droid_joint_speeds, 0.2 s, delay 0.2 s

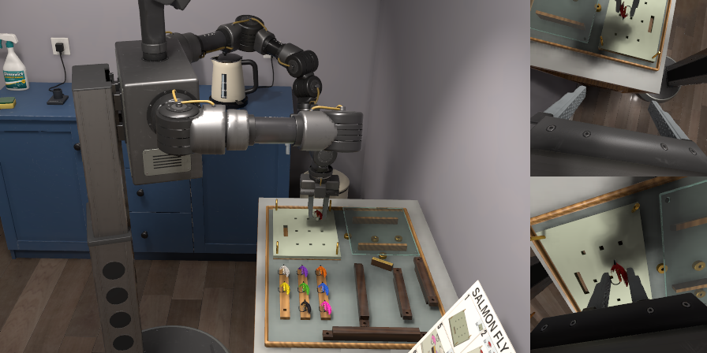R joints 88 12 -110 97 -70 -4 101, 484 -95 890, -1 0 -100, 96 -29 -1, 29. L joints 93 33 -106 95 -56 19 50, 528 148 972, -12 -43 -90, -96 27 0, 110. Torso joints 795. Base. Camera -81 -1517 1850, 24 84 -48, 96 -26 1

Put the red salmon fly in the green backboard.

[-0.06, -0.14, -0.02, -0.25, 0.03, 0.03, -0.09, 0.76, 0.00, 0.01, 0.00, 0.00, 0.00, 0.00, 0.00, 0.00, 0.000, 0.000, 0.000, 0.00]
